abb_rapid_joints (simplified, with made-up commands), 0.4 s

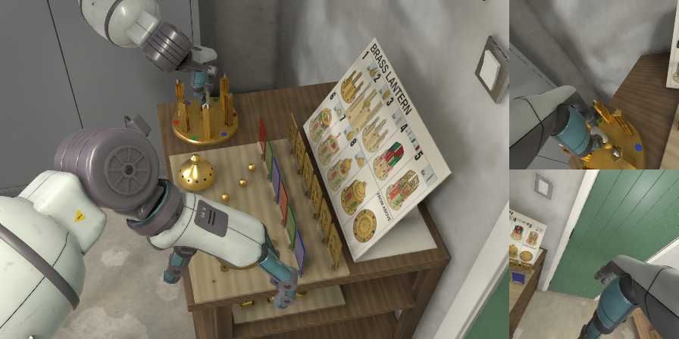R joints 79 97 -54 132 67 -81 64, 491 -488 429, 0 -1 -100, 90 -44 0, 119, tips 21 -14 152, 30 130 154, 6 130 155. L joints 71 45 -81 111 30 -102 116, 645 227 102, 3 1 -100, -60 -80 -2, 5, tips 23 -39 153, 25 -73 155, 9 -56 79. Torso joints 543. Base. Camera 382 -878 1109, 22 62 -75, 95 -32 2
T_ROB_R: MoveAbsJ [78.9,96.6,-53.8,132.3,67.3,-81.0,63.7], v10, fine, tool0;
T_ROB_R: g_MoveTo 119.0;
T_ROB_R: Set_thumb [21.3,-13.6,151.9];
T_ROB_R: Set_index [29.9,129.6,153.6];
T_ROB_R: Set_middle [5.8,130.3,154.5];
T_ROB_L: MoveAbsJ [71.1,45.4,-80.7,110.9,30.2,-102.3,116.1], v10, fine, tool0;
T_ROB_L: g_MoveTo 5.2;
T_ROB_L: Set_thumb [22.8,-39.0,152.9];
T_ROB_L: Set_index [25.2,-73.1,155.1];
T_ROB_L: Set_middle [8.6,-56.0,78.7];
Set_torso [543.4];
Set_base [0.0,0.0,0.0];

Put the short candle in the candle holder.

T_ROB_R: MoveAbsJ [79.0,96.5,-53.7,132.2,67.3,-81.1,63.7], v10, fine, tool0;
T_ROB_R: Set_thumb [21.2,-13.5,151.9];
T_ROB_R: Set_middle [5.7,130.2,154.5];
T_ROB_L: MoveAbsJ [71.1,45.3,-80.7,110.4,30.2,-101.9,115.9], v10, fine, tool0;
T_ROB_L: g_MoveTo 0.0;
T_ROB_L: Set_thumb [24.5,-55.9,148.0];
T_ROB_L: Set_index [27.4,-55.6,148.9];
T_ROB_L: Set_middle [8.6,-56.2,78.7];
Set_base [0.0,-0.1,0.0];
